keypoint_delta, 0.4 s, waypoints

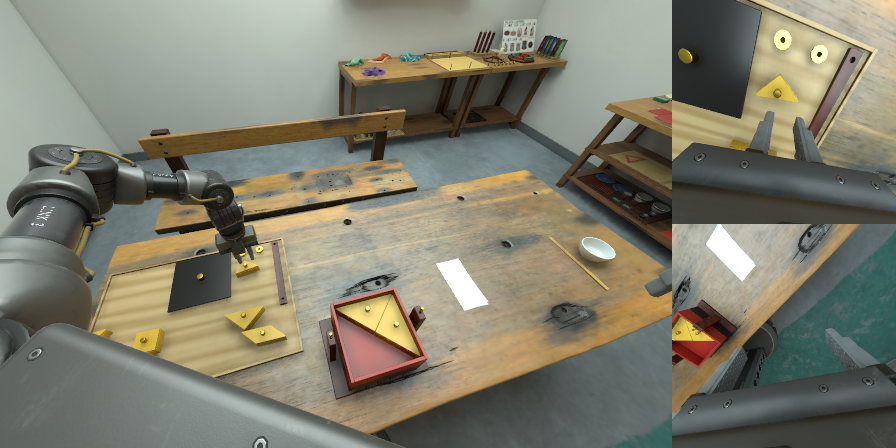R 549 343 162, 0 100 0, 96 0 -28, 110. L -298 678 462, 0 100 0, 93 0 36, 28. Base. Head 16 48. Camera 1553, 0 74 67, 100 0 0

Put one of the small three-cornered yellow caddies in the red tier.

R501501500 L477514509500499506502499501 B500500500
